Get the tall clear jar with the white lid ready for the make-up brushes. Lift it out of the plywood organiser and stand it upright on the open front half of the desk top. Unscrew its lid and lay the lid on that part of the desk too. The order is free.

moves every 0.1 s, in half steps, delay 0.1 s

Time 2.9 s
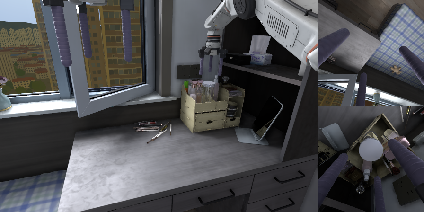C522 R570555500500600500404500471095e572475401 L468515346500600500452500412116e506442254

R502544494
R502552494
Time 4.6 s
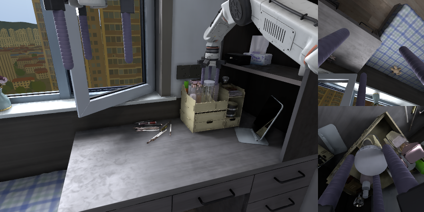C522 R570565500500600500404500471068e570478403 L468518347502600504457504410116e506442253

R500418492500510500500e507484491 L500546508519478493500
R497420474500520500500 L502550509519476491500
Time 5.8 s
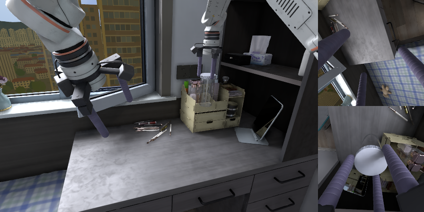C522 R555552460500600501409500541068e548454367 L469552356517587546516544411113e489448246

R441524438500536500500e448514454 L501548511516480482500
R438526439498536501500e454516458 L501548511516480480500
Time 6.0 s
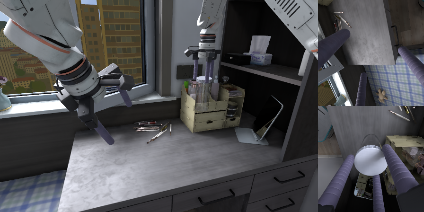C522 R549554453501600501415500553068e543455361 L469557358520583552526547416113e484452245

R438528441498536501500e456516458 L503548511517480478497
R439526443500536500500e458518457 L503546511515482477500
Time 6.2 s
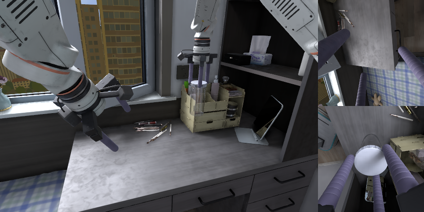C522 R542558447500600500424500565068e538456356 L469563360522578559537549421112e477457244

R437526443500534500500e460518456 L501546511515482477500
R437526443499534502500e462520456 L503546511515482477500
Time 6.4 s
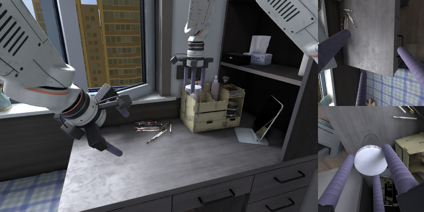C522 R534561441501600500433500574068e533458350 L469568361525573564546549426110e469464242

R437528443499536502500e466518457 L501546511515482477500
R440528442500536500500e485504465 L501546511513484477500
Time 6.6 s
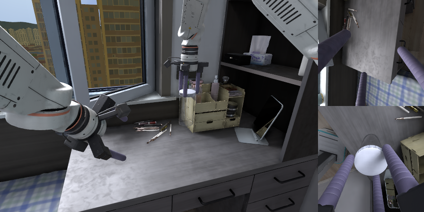C522 R527565435500600500444500583068e530460345 L469574363526567570556548432110e462473239

R440526442500536500500e505490476 L503546511513484475500
R439526443499536502500e513484485 L503546511514484473500
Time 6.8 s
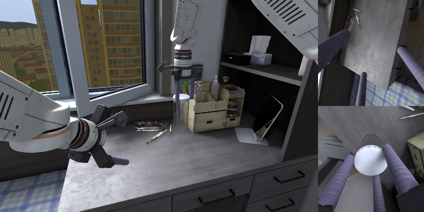C522 R520568428501600500456500590068e530458341 L469579364528561574564545438110e456483237

R439526443499536502500e512486493 L503546511514486473497
R437526445500536500500e509488496 L501546513513486475500
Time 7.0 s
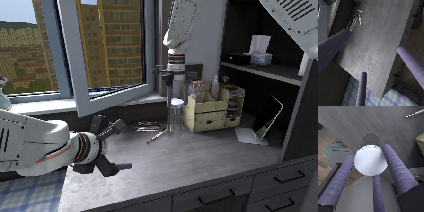C522 R512572421500600500473500596068e532456339 L469586366530553579574540445110e451495234

R437528445500536500500e508492500 L503546513514488473500
R437528443499536502500e505496504 L503546513514488473500
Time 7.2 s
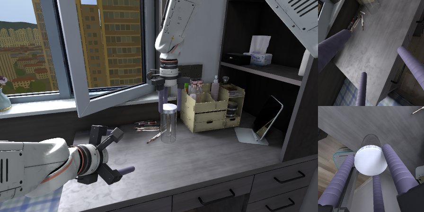C522 R506575416501600500483500599068e533455339 L469590368532547582578536449107e448508231

R439530443499536502500e500500506 L503546511514488473500
R440532446499536502500e495506509 L503544513514490471500
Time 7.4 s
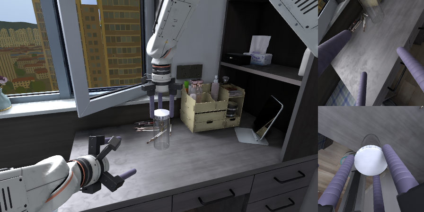C522 R497579409500600500500500600068e533455339 L469597369533538586585528456107e446521229

R442538448499536502500e484516504 L504544514512490470500
R445546451500536500500e469530493 L506544516512492470500
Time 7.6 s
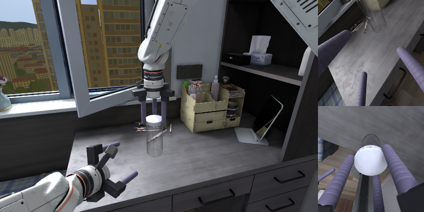C522 R492583404500600500511500599068e532456339 L470601371534533588588521459107e447533227

R450552455500536500500 L505544518512492470500
R462554464499530502500 L506544516512494470500
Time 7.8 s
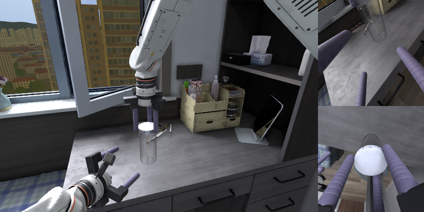C522 R487589399501600500525500597068e528460337 L470606373534525591592513462107e449544228

R477554477499524502500 L508542517512494472500
R491548487499514502500 L510540517507496481500
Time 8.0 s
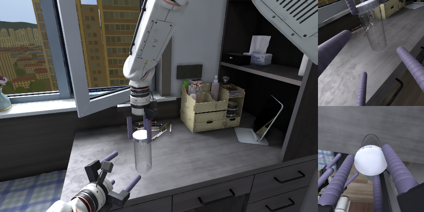C522 R483596396500600500535500594068e524464336 L471612375535516592593502464107e452553229

R499538496 L510536517504498493500
R502520499 L505520512
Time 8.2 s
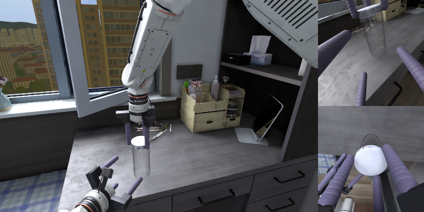C522 R483600396500600500536500593068e522466337 L471615377535514593593501464107e454557232

L503506503
hold
